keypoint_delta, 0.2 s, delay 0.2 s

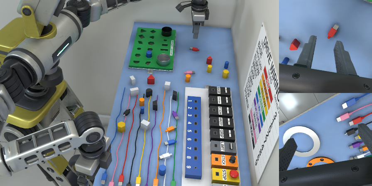R -120 818 522, 0 100 0, 36 0 93, 110. L 246 840 1268, -1 100 0, 6 0 100, 33. Base. Camera 1800, 0 69 72, 100 0 0

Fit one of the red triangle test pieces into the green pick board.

R500500500 L560535430512499500493499503 B500500500
